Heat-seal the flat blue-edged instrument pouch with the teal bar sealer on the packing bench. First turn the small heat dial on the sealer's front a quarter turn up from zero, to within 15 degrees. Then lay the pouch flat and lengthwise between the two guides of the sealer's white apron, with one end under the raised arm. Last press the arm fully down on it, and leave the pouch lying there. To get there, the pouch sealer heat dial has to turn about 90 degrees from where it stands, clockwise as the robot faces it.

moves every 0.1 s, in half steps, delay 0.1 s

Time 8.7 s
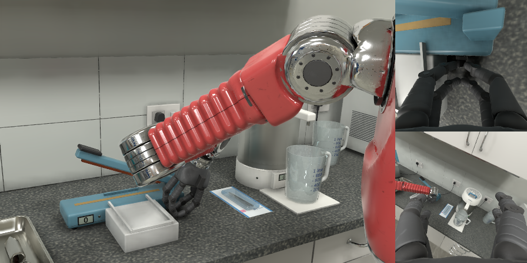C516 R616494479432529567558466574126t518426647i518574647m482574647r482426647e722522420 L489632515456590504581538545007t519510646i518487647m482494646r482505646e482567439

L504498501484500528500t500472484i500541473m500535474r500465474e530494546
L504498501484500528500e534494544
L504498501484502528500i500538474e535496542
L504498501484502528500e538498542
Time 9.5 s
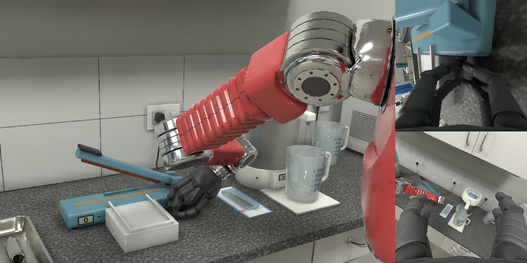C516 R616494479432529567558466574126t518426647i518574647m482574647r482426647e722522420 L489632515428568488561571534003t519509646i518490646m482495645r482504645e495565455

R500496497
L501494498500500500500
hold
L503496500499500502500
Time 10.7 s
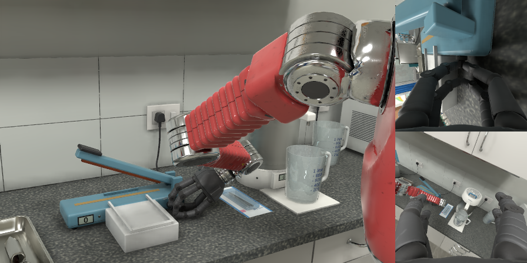C516 R616494479432529567558466574126t518426647i518574647m482574647r482426647e722522420 L489632515424563486557576531003t518509646i518490646m482495645r482505645e497563458

L504486501515500476500t500501500i500500501m500500501r500500501e455466488
L510482501511500483500i500499500m500499500r500501500e465470495
L514476502510502485500t500500499i500499500e467466496
L515472497511502481500t500500499i500499499m500500499r500500499
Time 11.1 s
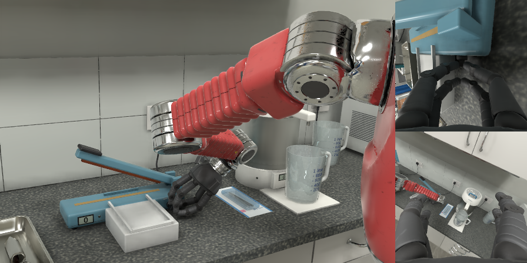C516 R616494479432529567558466574126t518426647i518574647m482574647r482426647e722522420 L491630516434574492567564537006t518510646i518488647m482493646r482507646e489557456

L516466493514500480500t500503500i500498499m500498499r500502499
L517462488514500483500t500504500i500496500m500494500r500507500
L524456486516502484500t500504501m500493501r500507501
L530456489516502487500r500506501
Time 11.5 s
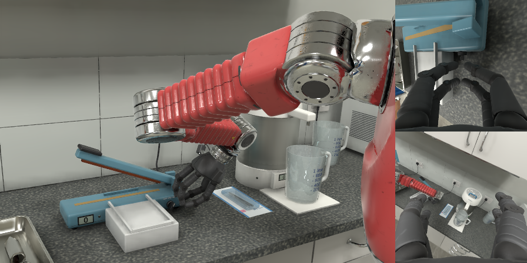C516 R616494479432529567558466574126t518426647i518574647m482574647r482426647e722522420 L496622514444583502575550543012t518514646i518486646m482488646r482512646e481550451

L539466504515500489500r500504501
L547476521516500487500m500498500
L559486541520502485500m500499500
L570492556524502484500
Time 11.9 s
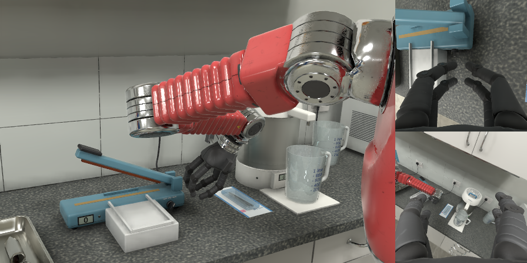C516 R616494479432529567558466574126t518426647i518574647m482574647r482426647e722522420 L506617519452587513580537548014t518515647i518485646m482485646r482515646e481550452

L575496563524502484500
L581496568527502481500
L578496565527502481500
L575496563525502482500
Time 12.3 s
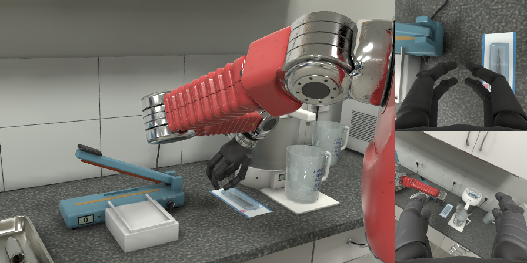C516 R616494479432529567558466574126t518426647i518574647m482574647r482426647e722522420 L523617534464588530584517552014t518515647i518485646m482485646r482515646e489554457

L566496552522502487500
L554496542517502488500
L538496529513502490500
L526496522511502493500
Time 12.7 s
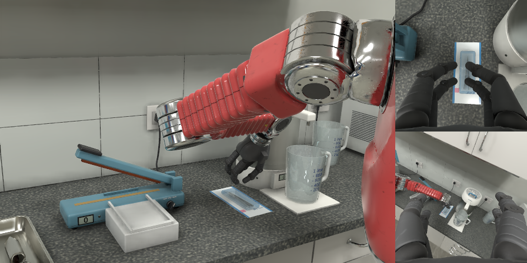C516 R616494479432529567558466574126t518426647i518574647m482574647r482426647e722522420 L535617544472587541585503552014t518515647i518485646m482485646r482515646e495558460

L514498512
hold
L500498497501500498500
hold
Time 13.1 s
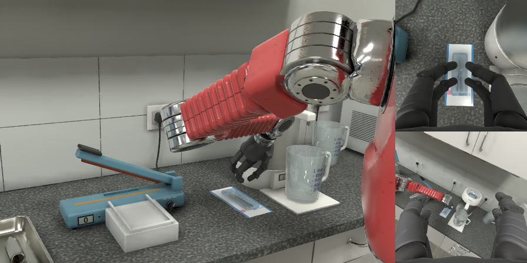C516 R616494479432529567558466574126t518426647i518574647m482574647r482426647e722522420 L537617545474586544586500552014t518515647i518485646m482485646r482515646e496558461

hold
L496508502t500502500i500498500m500498500r500502500
L492522506t500505500i500495500m500494500r500505500
L489538509t500509500i500491500m500491500r500508500
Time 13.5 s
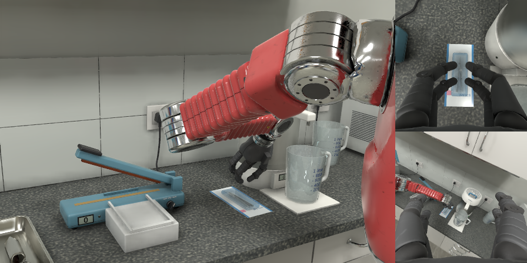C516 R616494479432529567558466574126t518426647i518574647m482574647r482426647e722522420 L536619546474586544586500552018t518517647i518483646m482483646r482517646e497559460

L487544510t500511500i500489500m500489500r500511500
L491540508t500511500i500488500m500488500r500512500
L493532505t500511500i500488500m500488500r500512500
L497528503t500511500i500488500m500488500r500512500
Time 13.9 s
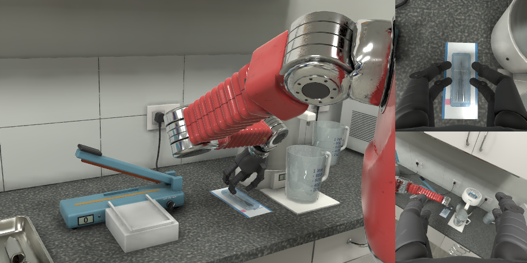C516 R616494479432529567558466574126t518426647i518574647m482574647r482426647e722522420 L534629548474586544586500552044t518530647i518470646m482470646r482530647e499562460

L497522500t500510500i500490500m500490500r500510500
L498512499i500493500r500507500
hold
hold
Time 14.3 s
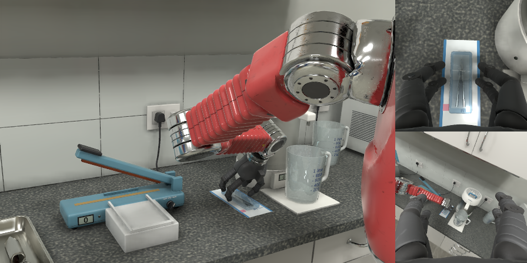C516 R616494479432529567558466574126t518426647i518574647m482574647r482426647e722522420 L534632548474586544586500552063t518540647i518461646m482461646r482539647e500563460

hold
Lt500498500i500502500m500502500r500498500
L498500499t500495500i500505500m500505500r500495500
Lt500491500i500509500m500509500r500491500
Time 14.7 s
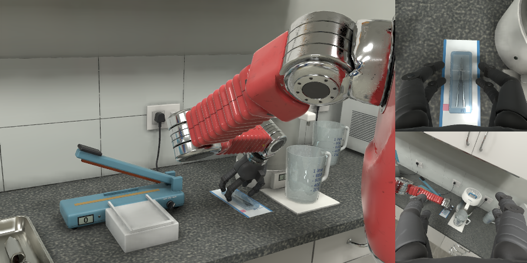C516 R616494479432529567558466574126t518426647i518574647m482574647r482426647e722522420 L534632548474586544586500552060t518538647i518462646m482462646r482538647e500563460

L501500498t500489500i500511500m500511500r500489500
Lt500497500i500504500m500504500r500496500
L500498500t500494498i500509498m500509498r500491498
L498498499i500508498m500509498r500491498
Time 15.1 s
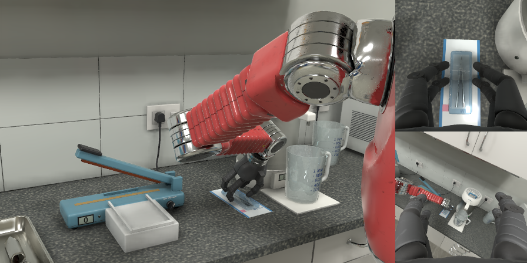C516 R616494479432529567558466574126t518426647i518574647m482574647r482426647e722522420 L534632548474586544586500552044t518530647i518471646m482469646r482531647e500563460

L498496499t500493498i500509498m500511498r500489498
L500484497
L500470500
L500454500t500499500i500501500
